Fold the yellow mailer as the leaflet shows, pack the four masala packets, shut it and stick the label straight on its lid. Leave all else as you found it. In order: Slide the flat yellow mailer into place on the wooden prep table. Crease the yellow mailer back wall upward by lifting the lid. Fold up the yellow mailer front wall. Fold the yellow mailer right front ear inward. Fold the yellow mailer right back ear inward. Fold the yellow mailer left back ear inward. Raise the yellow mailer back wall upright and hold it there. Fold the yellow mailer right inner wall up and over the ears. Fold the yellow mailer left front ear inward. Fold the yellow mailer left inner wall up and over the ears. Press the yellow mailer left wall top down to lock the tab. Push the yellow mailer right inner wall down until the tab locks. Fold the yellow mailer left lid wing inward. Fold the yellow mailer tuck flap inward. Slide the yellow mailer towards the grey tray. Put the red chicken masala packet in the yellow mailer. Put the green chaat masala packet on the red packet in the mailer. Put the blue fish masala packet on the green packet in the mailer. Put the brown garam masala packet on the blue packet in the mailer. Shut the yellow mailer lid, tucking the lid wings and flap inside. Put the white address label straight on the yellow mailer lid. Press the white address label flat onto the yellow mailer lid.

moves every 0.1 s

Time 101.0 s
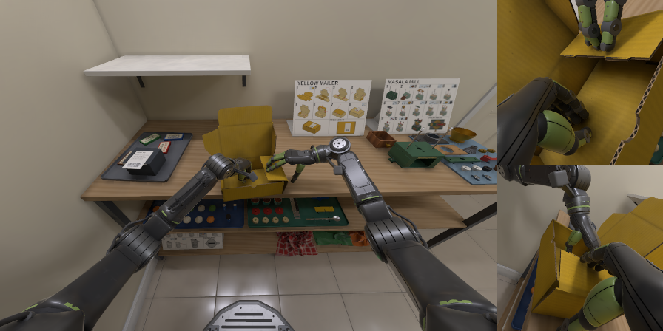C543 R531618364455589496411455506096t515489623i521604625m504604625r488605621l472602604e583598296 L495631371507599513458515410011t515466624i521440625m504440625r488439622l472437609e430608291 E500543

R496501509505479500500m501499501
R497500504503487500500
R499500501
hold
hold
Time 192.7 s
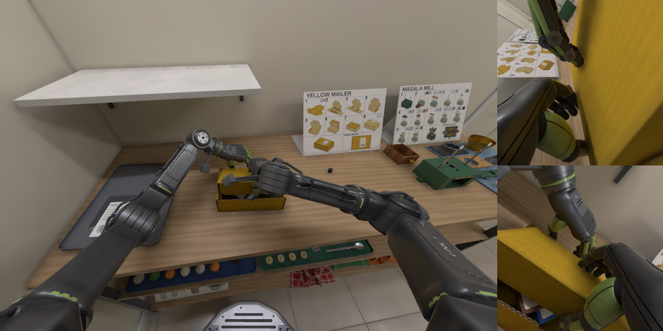C543 R504610347494597521488478597077t514502624i521594625m504594625r488593622l473594607e584586302 L491621377517595527402518497042t515482625i521425625m504424625r488424622l472422610e430596300 E500543

Ri500497500m500498500 L500499499
hold
R500501500498500500500 Li501500500
R500502500494500500500t501503501i500497501m500497501
R500502500493500500500i500497501m500497501
hold
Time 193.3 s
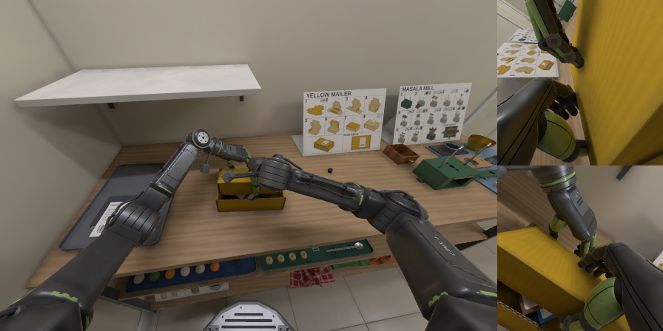C543 R504610348494598517488483598078t515501625i521593625m504594625r488593622l473594607e583586302 L491621377517595527402518497042t515482625i521424625m504424625r488424622l472422610e430596300 E500543

R500504499i500497500
Rt500505500m500498500r500495500l500496502
Rt500508500i500497500
R501504495498499499500t500504500i500498500m500499500r500499500l500499501
R503506489497498496500t500499500i500500501m500500501r500503500l500503499
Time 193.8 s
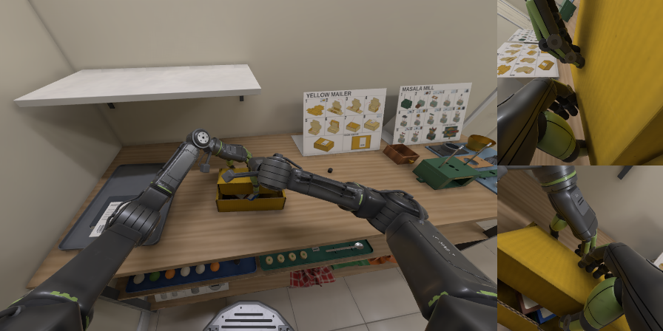C543 R504610347494598517487483598076t515503624i521593625m504595625r488590622l472591609e584586302 L491622377517595527402518497042t515482625i521425625m504424625r488424622l472422610e430596300 E500543

R503507487497497496500t500496500i500502500m500501500r500505500l500505498e503497500
R502506490t500494500i500502500m500502500r500506500l500507497
R501506494t500491499i500507500m500506500r500511500l501509496
R500506495497500499500t499490498i500507499m500507500l500511494 Li499500500
R500507496496500499500i500506499m500507501r500508500l499508496
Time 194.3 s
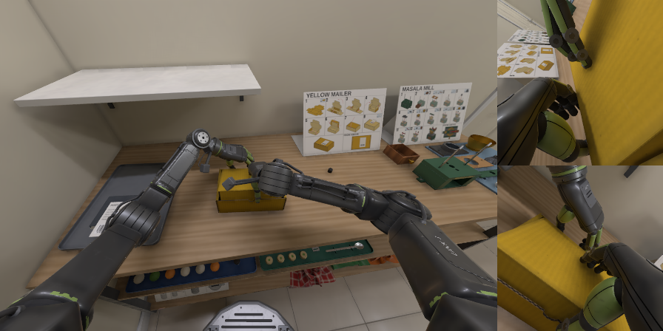C543 R505613344497599515484485598096t515491623i521605624m504605625r488603622l473601604e585586302 L491621377517595527402518497042t515482625i521424625m504424625r488424622l472422610e430596300 E500543

R500508498496500499500t500497500i500502499m500504501
R500509498496500499500l499500500
R500509498496500499500
R500508498496500500500m500499501
Rm500498501r500500499l500501499
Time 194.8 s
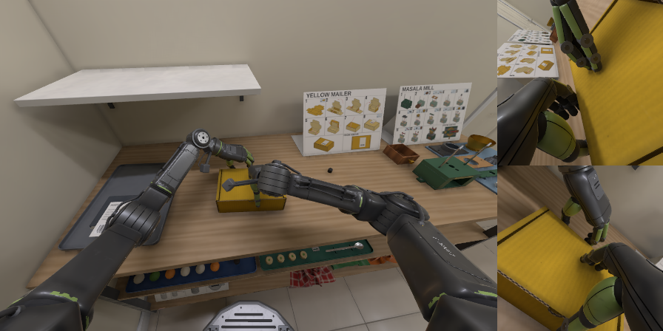C543 R505616343498599511484489598096t515488623i521604625m504610625r487607622l472603603e584587302 L491621377517595527402518497042t515482625i521424625m504424625r488424622l472422610e430596300 E500543

Ri500502499m501497501
Rm501496501
Rm501495501
R501495498498499499500t500516501i500490500m500484500r500488500l500489505 L495491503500499499500
R502482497498497500500i500490500r500487500 L487478509499497498500
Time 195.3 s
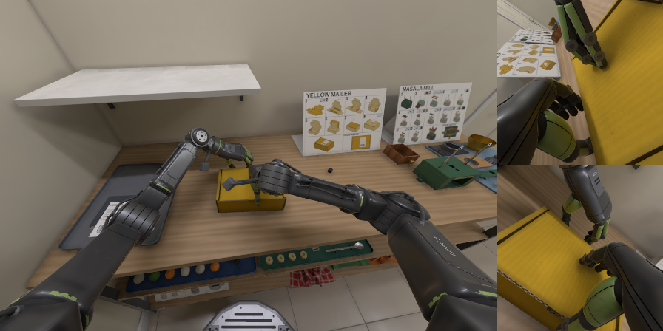C543 R505614342498600510483490598087t515496625i521597626m504600625r488600621l473595607e584586301 L489619378517595527402519496042t515482625i521424625m504424625r488424622l472422610e430595300 E500543

R506473502499491501500t500514501i500490500m500488500r500487500l500489504 L476468507497490494500e483490501
R513475510501481501500t500496500i500491499m500488500r500488500 L466466499495482489500
R517482517502473502500t500506500i500497500m500497500r500494500l500499500 L460469493494477486500
R520486521502470503500t500521499i500492500m500496500 L459471490493474485500
R522486524502469503500t500509500i500497500m500496500r500498500l500499500 L458473487494473485500
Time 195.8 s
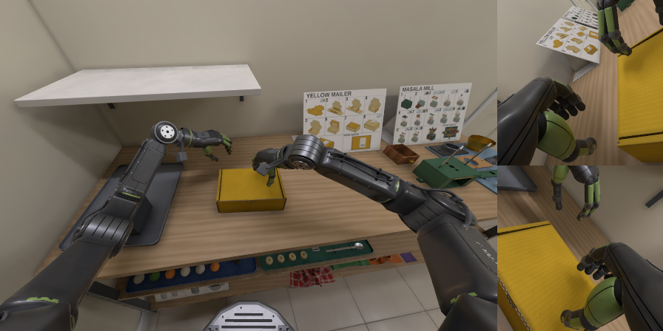C543 R513605350492599509444488582058t515514625i521585626m504589625r488587621l473589609e597579298 L470602376529592527418538458042t515482625i521424625m504424625r488424622l472422610e415597293 E500543

R522487524503468503500t500510500i500489500m500491500 L459477484497473487500
R521487524503468503500t500494500i501500500m500496500 L458483480499472490500
R521487524503469503500i500502500 L457487475500470493500
R520487523503468503500 L458490472501469495500
R520488522503468503500m500501500 L460492471503470496500
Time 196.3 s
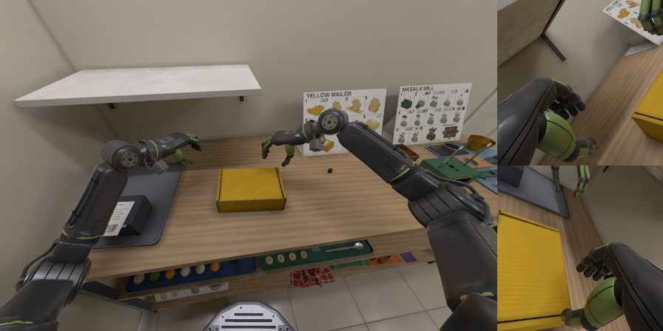C543 R524598364482598504409482536059t515510625i521584625m504584625r488585621l473587609e600574297 L447594364523587543458549423042t515482625i521424625m504424625r488424622l472422610e398606272 E500543

R515490517503475502500 L469494477503477497500
R507495507502488501500t500499500 L485497489501488499500
hold
R501500499500500500500
hold
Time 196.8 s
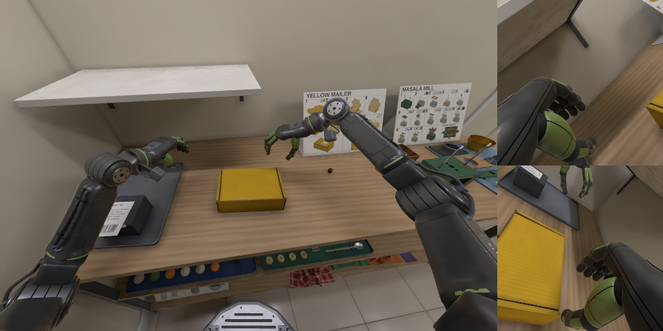C543 R527596367479598503404479520060t515510625i521584625m504584625r488585621l473587609e595573301 L441593360518586548472551419042t515482625i521424625m504424625r488424622l472422610e396609264 E500543

hold
B498498505
B491492518
B482483536
B474475551
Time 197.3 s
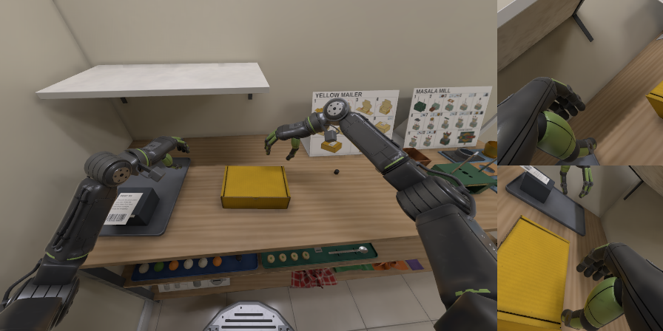C543 R527597366480598502404480520060t515509625i521584625m504584625r488585621l473587609e596573299 L442594359518586547472550418042t515482625i521424625m504424625r488424622l472422610e397608262 E500543

B470471558
B470470559
B474474552
B481481539
B490491521
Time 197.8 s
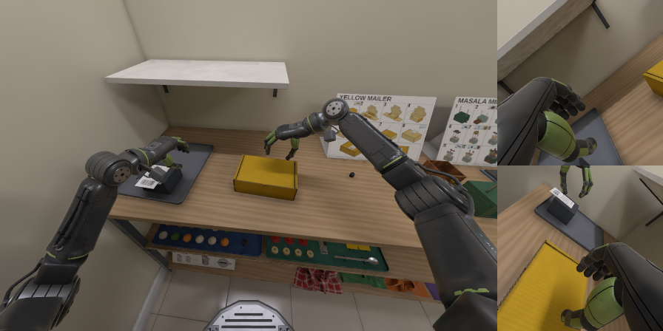C543 R526596368479598503404479520060t515509625i521584625m504584625r488585621l473587609e594573303 L441593361517586548471551419042t515482625i521424625m504424625r488424622l472422610e395609267 E500543

L498501502
hold
hold
hold
hold
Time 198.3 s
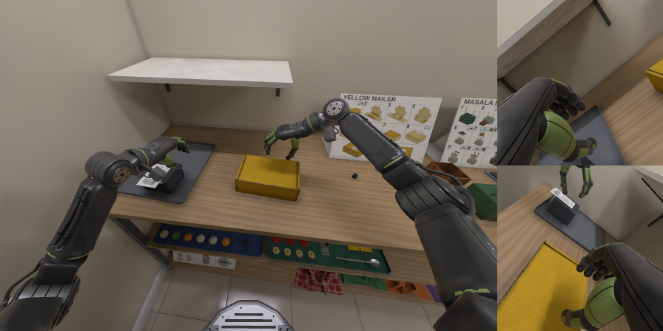C543 R527596367480598503404480520060t515509625i521584625m504584625r488585621l473587609e595573301 L441594360518586548472551419042t515482625i521424625m504424625r488424622l472422610e396609264 E500543

hold
hold
hold
hold
R502499499t500501500i500499500m500499500r500499500l500499500 L497500497501501500500t500497499i500501500m500501500r500501500l500499500
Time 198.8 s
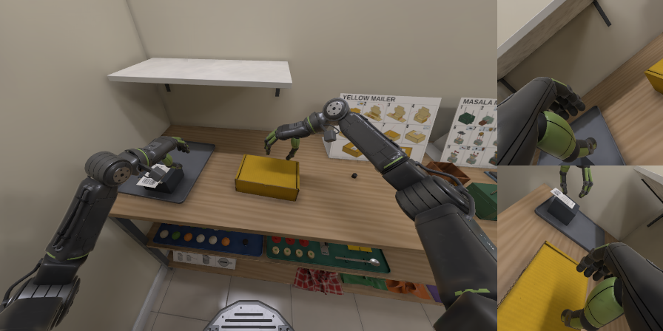C543 R527596367480598503404479520060t515509625i521584625m504584625r488585621l473587609e595573301 L441594360518586548471551419042t515482625i521424625m504425625r488424622l472422610e396609264 E500543

R512498498500503500500t500511500i500488500m500488500r500488500l500488500 L478504486504506498500t500494499i500505500m500505500r500505500l500503500
R523498497500506500500 L458509475507511495500t500495500
R526498496500507500500t500511500i500488500m500488500r500488500l500489500 L449510470509512494500t500501500i500501500m500501500r500504500l500504500e474492440
R526498497500507500500t500510500m500493500r500490500l500491500 L449509471510512494500t500496500i500502500m500501500l500504500e497507452
R528500498500507500500t500508500i500494500m500495500r500495500l500496500 L449510472510512494500t500498500e510515466
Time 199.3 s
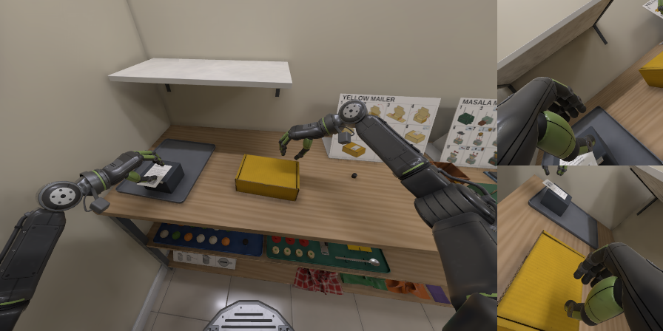C543 R539596367480598505407480531031t515524625i521570626m504569625r488569622l473571609e602573297 L419598348535576554462565434033t515476624i521429625m504428625r488429622l472427610e387607241 E500543

R529500499500507500500t500504500i500495500m500495500r500496500l500496500 L449512472510512494500t501491498i500505499m500503499e515517478
R528499499500506500500t500502499i500498500m500499500r500498500l500498500 L457515475511509494500t500501500i500501500m500501500
R528498498500506500500t501511497i500494498m500496499 L467520480512504494500
R528499497500507500500t500504499i500497499m500499499 L484530489512496493500
R527499497500507500500t500509498i500495499m500497499 L499537498512490491500
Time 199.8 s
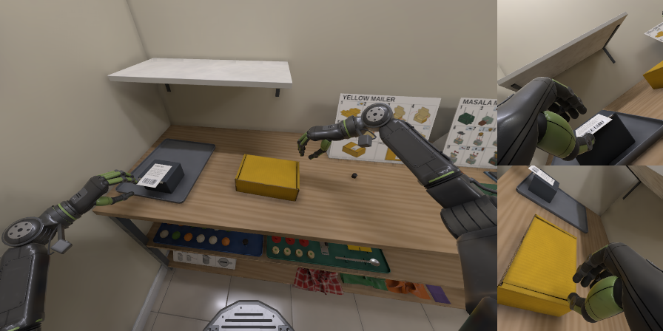C543 R554596366481598507412480542016t516533623i521563624m504565624r488566621l473568609e611573289 L402609338545558568468582452031t515476624i521431625m504430625r488430622l472428610e399618232 E500543

R518499498500504500500t501511497i500494499m500497499 L506526501508491494500
Rt499495501i500503501m500501501 L504509501503496498500
hold
hold
hold
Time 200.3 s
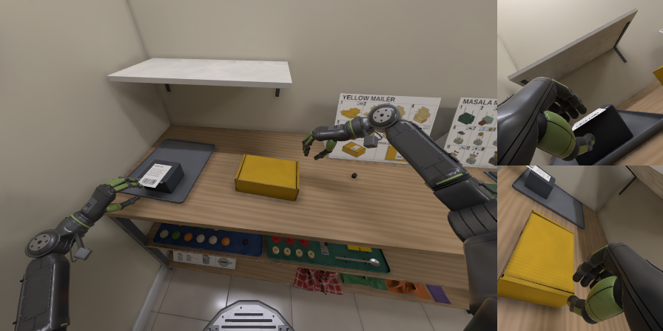C543 R556596366481598508413480544021t515529624i521565625m504565625r488566621l473568609e612573287 L403614339543552573474585455031t515476624i521431625m504430625r488430622l472428610e409624231 E500543

hold
L501498499
hold
hold
L506501511
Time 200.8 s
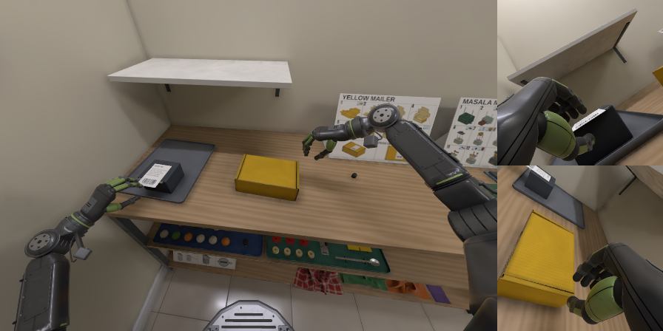C543 R556596366481598508413480544022t514529624i521565625m504565625r488566621l473568609e612573287 L403614340543553573474585454031t515476624i521431625m504430625r488430622l472428610e409624231 E500543

L511504521501501500500
R501499500 L510503522
L507501517
L504499509500500500500
hold
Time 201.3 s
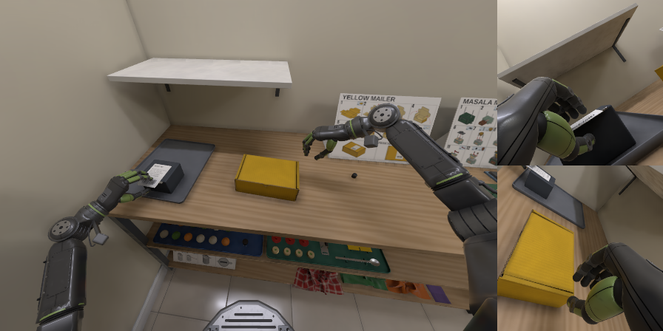C543 R557596366481598508413480544022t514529624i521565625m504565625r488566621l473568609e612573287 L407615349544552573474585455031t515476624i521431625m504430625r488430622l472428610e410625239 E500543

hold
hold
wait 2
L500500499
hold
L500500499
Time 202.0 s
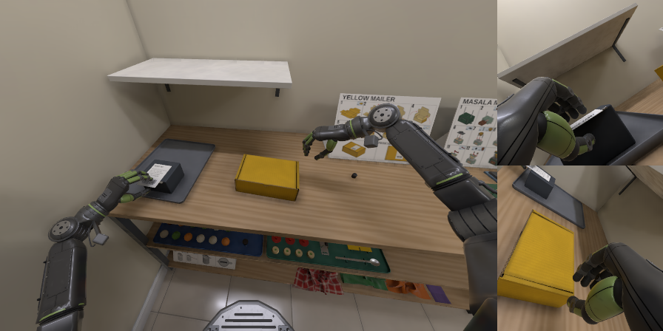C543 R557596366481598508413480544022t514529624i521565625m504565625r488566621l473568609e612573287 L407615349544552573474585455031t515476624i521431625m504430625r488430622l472428610e410625239 E500543

hold
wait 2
Lt500496500i500505500m500505500r500505500l500505500
hold
Lt500496500i500505500m500505500r500505500l500505500
Lt500496500i500505500m500505500r500505500l500506500
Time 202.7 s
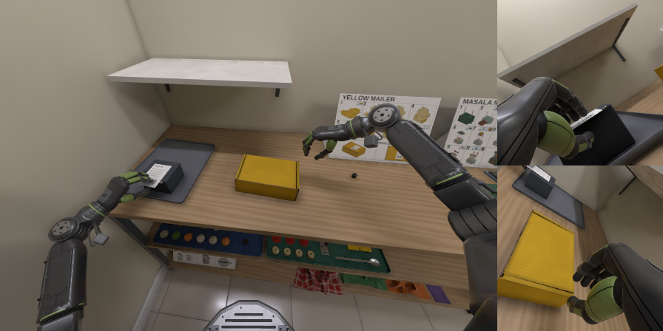C543 R557596366481598508413480544022t514529624i521565625m504565625r488566621l473568609e612573287 L407616349544552573474585455023t515473624i521435625m504435625r488434622l472433610e410625239 E500543

Lt500496500i500505500m500505500r500505500l500506500
Lt500496500i500505500m500505500r500505500l500506500
Lt500496500i500505500m500505500r500505500l500506499
Lt500496500i500505500m500505500r500505500l500506499
Lt500496500i500501500m500501500r500505500l500506500
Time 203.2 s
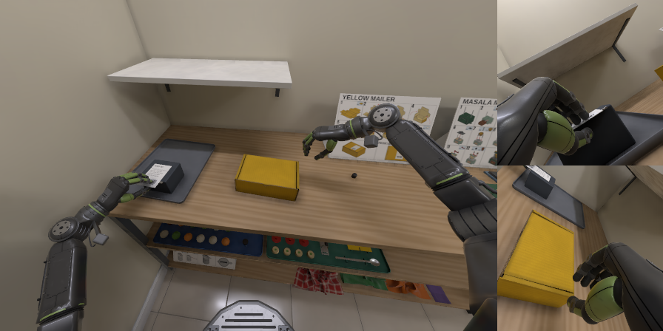C543 R557596366481598508413480544022t514529624i521566625m504565625r488566621l473568609e612573287 L407615349544552573474585455010t515467624i521442626m504441626r488442622l472442609e410625239 E500543

Lt500496500m500499499r500505500l501505500
Lt500496500m500499499r500503500
Lt500496500r500500499
Lt500496500r500500499
Lt500495500
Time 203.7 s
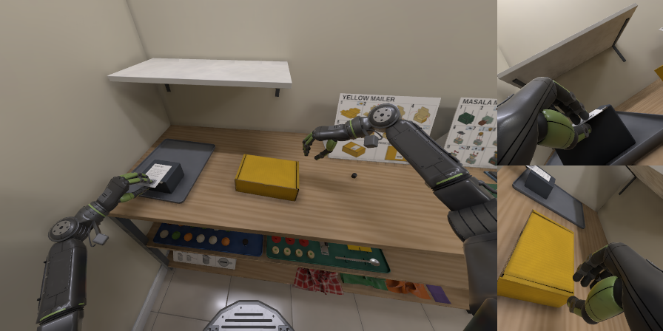C543 R557596367481598508413480544022t514529624i521565625m504565625r488566621l473568609e612573287 L407615349544552573473585455005t515460624i521441626m504440625r487443622l473447609e410625239 E500543

Lt500499499i500502499l500497500
Lt500494498i500505499m500501500
Li500506498
Lm500502499
Lr500502499
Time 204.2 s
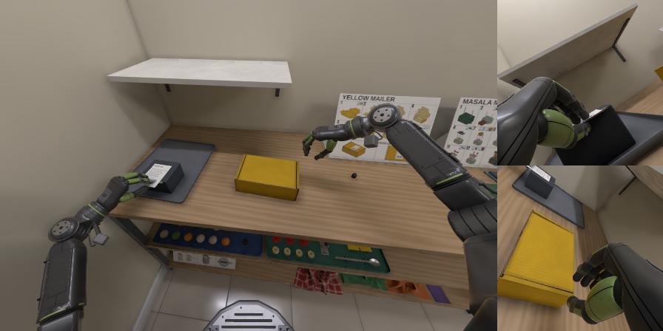C543 R557596367481598508413480544022t514529624i521565625m504565625r488566621l473568609e612573287 L407615349544552573474586455002t515458624i521442626m504441625r487443622l473444609e410625239 E500543

Ll500501500
Lt500495498
L500495499t501493497i500506498
L499486498t501492497i500507498m500502500
L498477496500501500500i499508498m500502500e488493497
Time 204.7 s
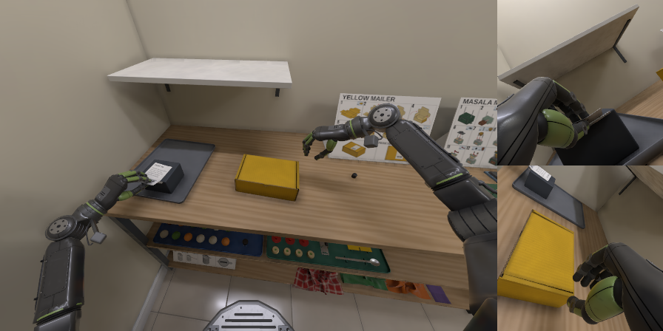C543 R557596366481598508413480544022t514529624i521565625m504565625r488566621l473568609e612573287 L407613349544552573474585455000t516456623i521444625m504442624r487444621l473445609e409625239 E500543

L497471493501503499500t501493497m500502499e485491498
L495469492502505499500t501492497i499507497m500503498
L493465491503507498500
L493462489503509498500
L493462488503510498500
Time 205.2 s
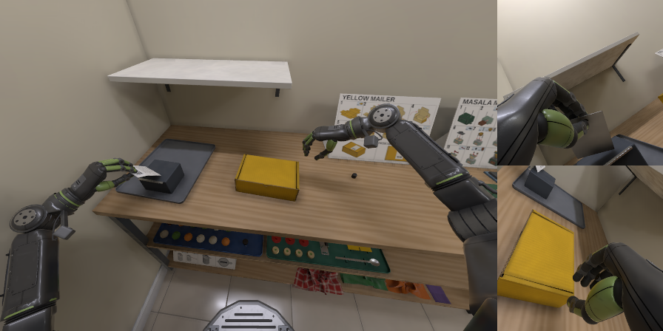C543 R557596366481598508413480544022t514529624i521565625m504565625r488566621l473568609e612573287 L404594344554548569471588462000t515455622i520445625m504442624r487445621l473445609e400619240 E500543

L494470491503507498500
L497486495
L500496498
L501499499500501500500
hold
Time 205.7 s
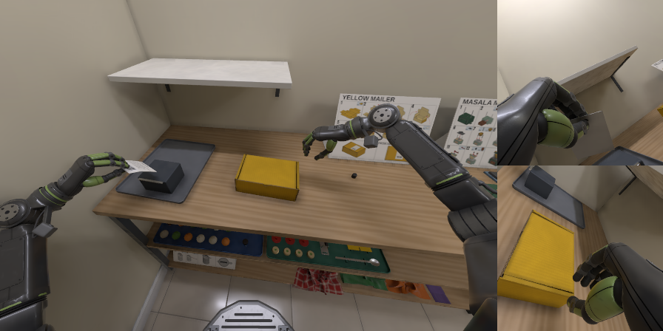C543 R557596366481598508413480544022t514529624i521566625m504565625r488566621l473568609e612573287 L403588342559546567470589465000t515455622i520445625m504442624r487445621l473445609e397617242 E500543

R500499499
Le493496495
L500499499e484489488
Le479483484
Le479480484
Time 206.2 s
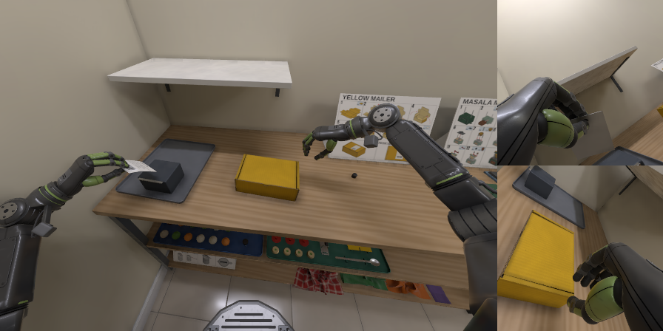C543 R557596366481598508413480544022t514529624i521565625m504565625r488566621l473568609e612573287 L403588342559546567470589465000t515455622i520445625m504442624r487445621l473445609e392612238 E500543

Le480480486
L510499501500499499500t501493498m501504499e488488490
L534500504500497498500e503504493
L555500506501496497500e512512495
L563499507501496497500
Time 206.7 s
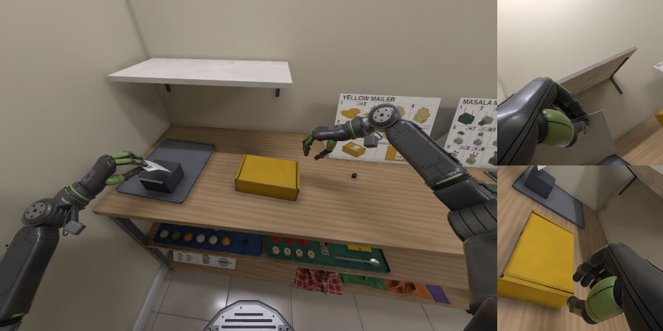C543 R557596367481598508413480544022t514529624i521566625m504565625r488566621l473568609e612573287 L420589345557544569474590464000t515455623i520445625m505443624r487445621l473445609e389610233 E500543

L563499507500496496500
L563499507500496496500e506507508
L561499507501496496500e501501514
L561499507501496497500e494493522
L561499507501496497500e489485532
